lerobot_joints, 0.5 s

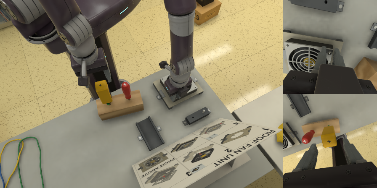R joints -7 -7 44 128 -1 14 -143, 268 -162 262, 1 0 -100, -49 -87 0, 64. L joints -18 55 31 78 0 15 1, 439 62 66, 1 -1 -100, -30 -96 0, 20. Torso joints 912. Base. Camera 642 -280 821, -36 29 -88, 69 72 -5
{"right_j1.pos": -7.3, "right_j2.pos": -6.6, "right_j3.pos": 44.3, "right_j4.pos": 127.6, "right_j5.pos": -0.7, "right_j6.pos": 14.4, "right_j7.pos": -142.8, "right_grip.pos": 68, "left_j1.pos": -18.5, "left_j2.pos": 55.2, "left_j3.pos": 31.5, "left_j4.pos": 77.8, "left_j5.pos": 0.5, "left_j6.pos": 14.7, "left_j7.pos": 0.8, "left_grip.pos": 22, "t1.pos": 912.4, "forward.pos": 0.0, "left.pos": 0.0, "turn_left.pos": 0.0}

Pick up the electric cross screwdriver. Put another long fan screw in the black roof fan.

{"right_j1.pos": -7.3, "right_j2.pos": -6.6, "right_j3.pos": 44.3, "right_j4.pos": 127.5, "right_j5.pos": -0.7, "right_j6.pos": 14.4, "right_j7.pos": -142.7, "right_grip.pos": 68, "left_j1.pos": -17.2, "left_j2.pos": 53.8, "left_j3.pos": 30.3, "left_j4.pos": 77.8, "left_j5.pos": 0.3, "left_j6.pos": 17.3, "left_j7.pos": -0.2, "left_grip.pos": 21, "t1.pos": 912.4, "forward.pos": 0.0, "left.pos": 0.0, "turn_left.pos": 0.0}
